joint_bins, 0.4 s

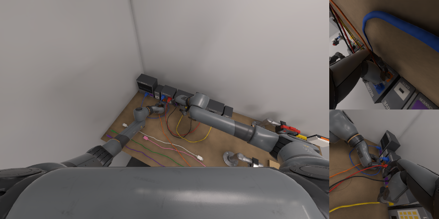R joints 23 49 -57 110 25 -43 34, 520 -91 922, 3 6 -100, 82 57 6, 19, tips 17 22 108, 26 71 109, 6 44 75, -13 40 66. L joints 15 12 -34 52 -53 29 -40, 615 19 853, 94 -30 -15, 33 87 35, 0, tips 21 -37 124, 24 -54 120, 6 -48 118, -12 -33 68. Torso joints 807. Base. Head 0 58. Camera 117 1 1548, 53 0 -85, 0 -100 0

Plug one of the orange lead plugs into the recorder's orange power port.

129 128 128 127 129 129 127 51 128 128 128 128 128 128 128 128 128 128 128 128 136 123 129 117 131 130 125 0 124 127 128 128 128 128 128 125 130 128 128 128 128 128 128 128 128 128
